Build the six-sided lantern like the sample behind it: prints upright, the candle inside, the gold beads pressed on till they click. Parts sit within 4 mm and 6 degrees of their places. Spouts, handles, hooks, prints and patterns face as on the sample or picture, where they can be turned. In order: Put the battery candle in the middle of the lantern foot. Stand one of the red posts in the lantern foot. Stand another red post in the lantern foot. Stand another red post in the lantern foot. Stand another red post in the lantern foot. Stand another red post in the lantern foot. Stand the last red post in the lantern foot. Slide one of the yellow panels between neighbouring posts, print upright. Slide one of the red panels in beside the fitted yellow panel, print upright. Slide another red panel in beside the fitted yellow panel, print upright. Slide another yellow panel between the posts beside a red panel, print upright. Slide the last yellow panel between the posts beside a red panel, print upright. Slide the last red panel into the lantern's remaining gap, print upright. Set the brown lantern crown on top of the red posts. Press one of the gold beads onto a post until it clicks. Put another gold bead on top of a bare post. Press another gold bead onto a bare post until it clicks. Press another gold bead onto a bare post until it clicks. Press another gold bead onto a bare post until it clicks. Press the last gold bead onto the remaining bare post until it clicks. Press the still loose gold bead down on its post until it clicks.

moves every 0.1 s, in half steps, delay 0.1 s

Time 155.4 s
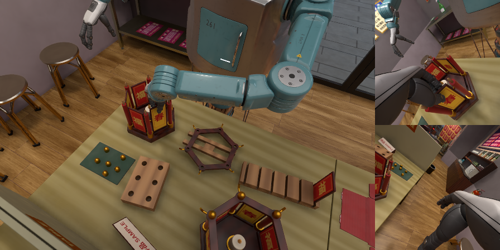C553 R416619442500600500435500424096t515488623i524605624m506606625e441551530 L478639369499600497553498415002t515461625i524443625m506444626e559585339

L500514500503502499500
L500516500503504499500
L499514497503506499500
L498508499
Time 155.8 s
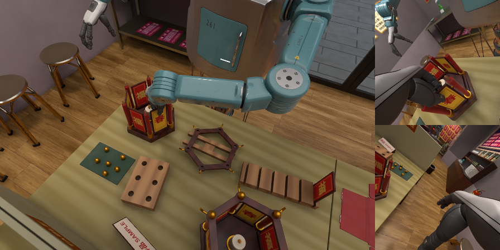C553 R416619442500600500435500424096t515488623i524605624m506606625e441551530 L478642369499600498552499414002t515461625i524443625m506444626e558587341

L498504499
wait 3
Lt500498500m500501500
L500498500t500501500i500501500m500501500
Li500499500m500499500
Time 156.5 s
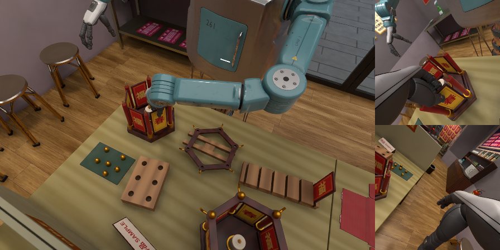C553 R416619442500600500435500424096t515488623i524605624m506606625e441551530 L477643369499600499551499414002t515461625i524443625m506444626e557587341

Lt500502500i500498500m500498500
Lt500502500i500497500m500497500
L500496500t500503500i500496500m500497500
L500480500t500508499i500493500m500493499
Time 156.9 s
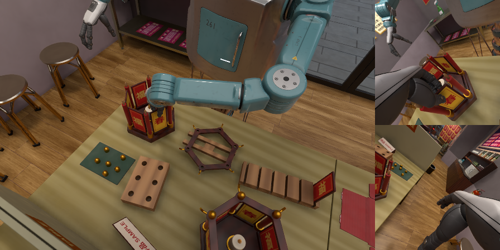C553 R416619442500600500435500424096t515488623i524605624m506606625e441551530 L477643369499600499551499414007t515464625i524441625m506442626e557587341

L503462499t500506499i500495500m500495499
L508444494i500498500m500497500
L517436487e514462484
L542452468501494498500
